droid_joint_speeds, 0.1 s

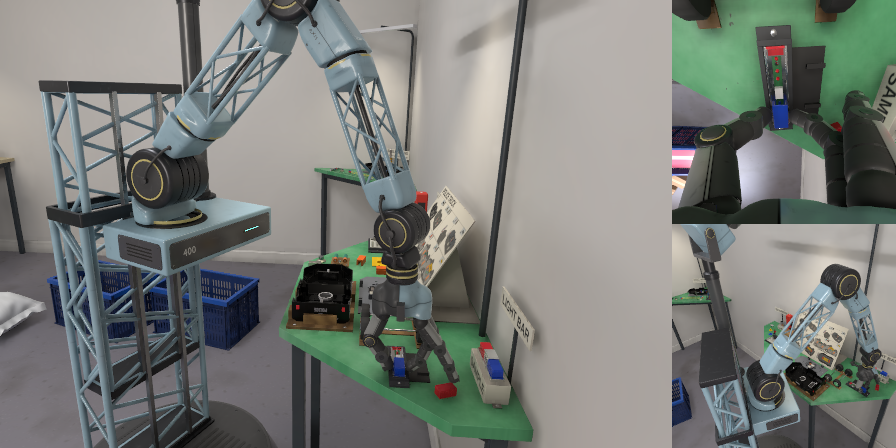R joints -7 38 -3 119 8 20 -23, 636 50 35, 5 2 -100, 94 34 6, 22, tips 0 -28 175, 30 91 180, 0 17 178, -30 98 175. Torso joints 493. Camera 914 -709 545, -48 83 -28, 86 50 2

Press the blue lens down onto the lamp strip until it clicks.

[0.02, -0.02, 0.00, 0.01, 0.00, 0.01, -0.01, 0.82, 0.000, 0.000, 0.000, 0.000, 0.083, -0.056, 0.000, 0.034, -0.002, 0.000, 0.050, -0.040, 0.001]
